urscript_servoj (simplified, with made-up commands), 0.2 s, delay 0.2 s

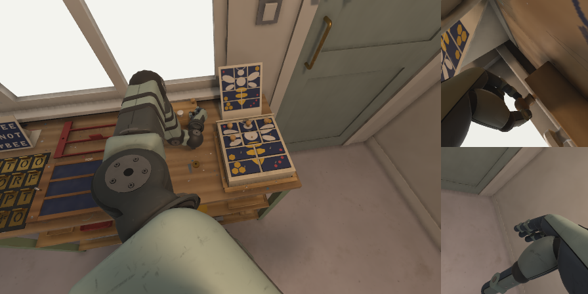R joints 153 -12 -60 124 -57 -9 -17, 430 -356 359, 0 0 -100, 100 0 0, 81, tips 13 -10 103, 18 89 104, 3 90 105, -11 90 102. L joints 82 59 13 94 -60 77 -150, 412 565 67, 9 96 -27, -99 10 2, 8, tips 13 -25 104, 14 -55 105, 5 -38 53, -9 -36 47. Torso joints 798. Base. Head 47 58. Camera 100 52 716, 36 38 -85, 73 -69 0
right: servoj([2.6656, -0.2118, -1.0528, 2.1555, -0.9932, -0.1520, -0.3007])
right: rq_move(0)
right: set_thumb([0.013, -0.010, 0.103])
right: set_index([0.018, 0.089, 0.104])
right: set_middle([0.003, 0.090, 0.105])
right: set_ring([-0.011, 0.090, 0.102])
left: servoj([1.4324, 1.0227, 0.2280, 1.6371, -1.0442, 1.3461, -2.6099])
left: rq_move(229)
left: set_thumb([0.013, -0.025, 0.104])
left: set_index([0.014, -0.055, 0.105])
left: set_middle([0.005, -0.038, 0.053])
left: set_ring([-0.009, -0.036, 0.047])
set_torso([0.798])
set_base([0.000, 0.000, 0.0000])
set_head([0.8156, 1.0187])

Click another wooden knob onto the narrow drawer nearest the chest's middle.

right: servoj([2.6676, -0.2127, -1.0536, 2.1543, -0.9938, -0.1547, -0.2993])
left: servoj([1.4316, 1.0180, 0.2283, 1.6322, -1.0138, 1.3494, -2.5772])
left: rq_move(255)
left: set_thumb([0.014, -0.039, 0.100])
left: set_index([0.015, -0.042, 0.101])
set_torso([0.797])
set_base([0.000, 0.000, -0.0003])
set_head([0.8143, 1.0183])
